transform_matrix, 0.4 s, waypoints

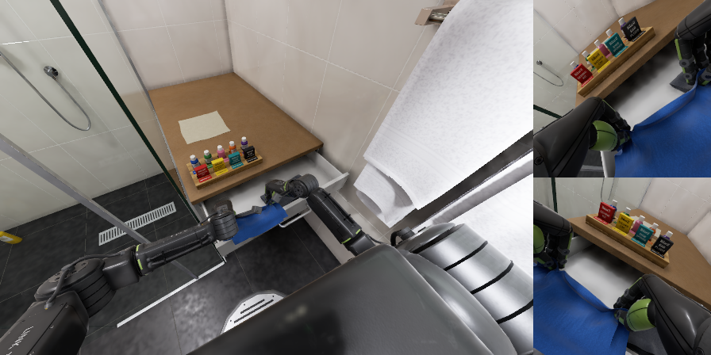R 453 -215 799, 0 23 -97, 98 19 4, 0, tips 15 40 124, 22 52 126, 4 51 125, -13 47 122, -27 49 109. L 447 -47 798, 6 -5 -100, -100 3 -6, 0, tips 15 -41 125, 22 -53 126, 2 -50 126, -13 -47 121, -28 -49 109. Base. Head -25 50. Camera 92 -34 1438, 58 -27 -77, -42 -91 0
right matrix: -0.193 0.981 0.000 0.453 0.954 0.188 0.233 -0.215 0.229 0.045 -0.972 0.799; gripper: 0.000; thumb: 0.015 0.040 0.124; index: 0.022 0.052 0.126; middle: 0.004 0.051 0.125; ring: -0.013 0.047 0.122; little: -0.027 0.049 0.109
left matrix: -0.035 -0.997 0.063 0.447 -0.998 0.032 -0.049 -0.047 0.047 -0.064 -0.997 0.798; gripper: 0.000; thumb: 0.015 -0.041 0.125; index: 0.022 -0.053 0.126; middle: 0.002 -0.050 0.126; ring: -0.013 -0.047 0.121; little: -0.028 -0.049 0.109
base: 0.000 0.000 0.000
head: -0.437 0.872

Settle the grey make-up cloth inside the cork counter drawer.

right matrix: -0.193 0.981 0.000 0.475 0.954 0.187 0.233 -0.213 0.229 0.045 -0.972 0.774; thumb: 0.020 0.072 0.107; index: 0.019 0.030 0.116; middle: 0.005 0.042 0.120
left matrix: -0.036 -0.997 0.069 0.469 -0.998 0.033 -0.051 -0.046 0.048 -0.071 -0.996 0.773; thumb: 0.019 -0.076 0.107; index: 0.019 -0.029 0.115; middle: 0.004 -0.040 0.120; ring: -0.013 -0.048 0.122; little: -0.028 -0.050 0.109
head: -0.440 0.872
